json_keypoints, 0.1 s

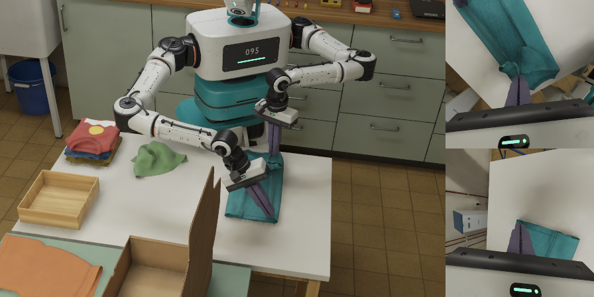R 576 -135 34, 33 44 -84, -45 -71 -54, 3. L 367 -11 74, 2 3 -100, -86 -51 -3, 3. Base. Camera 1663 -810 1184, -73 35 -59, 41 91 3
{"right": {"points": [537.3, -187.8, 134.2, 581.6, -127.2, 39.8, 571.2, -143.4, 27.4]}, "left": {"points": [364.3, -15.1, 193.8, 357.1, -17.3, 73.5, 376.5, -5.6, 74.3]}, "base": [0.0, 0.0, 0.000]}

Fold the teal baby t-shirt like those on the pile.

{"right": {"points": [531.7, -196.1, 127.4, 579.1, -130.5, 37.8, 567.9, -148.1, 22.7]}, "left": {"points": [357.6, -24.8, 187.8, 348.7, -25.5, 67.5, 371.6, -15.5, 68.3]}, "base": [0.0, -0.1, 0.000]}
